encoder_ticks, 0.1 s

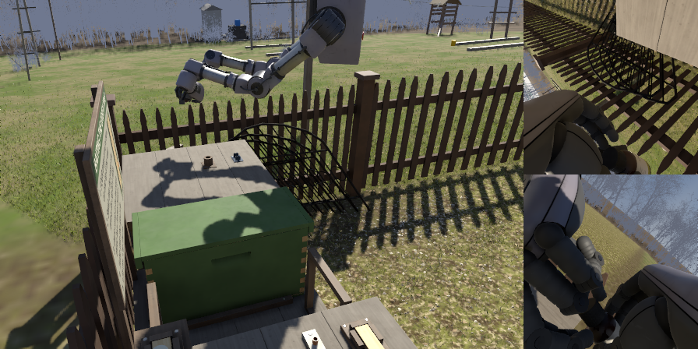R joints 43 -15 60 22 -59 -40, 714 -19 242, 23 21 -95, 70 64 31, 26, tips 16 25 124, 22 66 125, 5 66 125, -12 43 55, -28 40 51. L joints 43 -9 61 48 -84 -164, 685 4 253, 73 -57 -37, 68 63 38, 38, tips 15 -20 124, 23 -73 125, 5 -73 125, -11 -40 64, -27 -39 56. Torso joints 606. Base. Camera -51 1675 783, 20 -86 -47, -98 -22 -1
2535,1876,2732,2295,1380,1588,26,16,25,124,22,66,125,5,66,125,-12,43,55,-28,40,51,2535,1941,2745,2596,1091,178,38,15,-20,124,23,-73,125,5,-73,125,-11,-40,64,-27,-39,56,606,0,0,2048

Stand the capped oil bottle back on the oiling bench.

2535,1876,2732,2294,1379,1588,11,19,64,107,21,48,119,5,49,117,-12,43,55,-27,40,51,2536,1941,2745,2596,1092,178,37,15,-20,124,22,-73,125,5,-72,125,-11,-40,65,-27,-38,59,606,0,0,2048
